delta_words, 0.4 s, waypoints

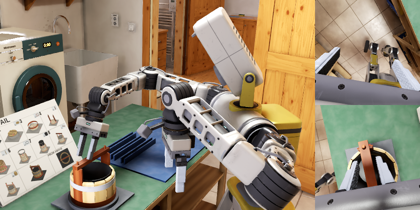R -238 612 1160, -22 91 -36, -85 0 52, 36. L 53 487 827, 0 100 0, -19 0 98, 110. Base. Camera 1638, 1 34 94, 100 -2 0

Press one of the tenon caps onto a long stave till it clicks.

R right 27 up 34 away 66 tipaway 1 cw 7 tipright 1 L right 0 B500500500
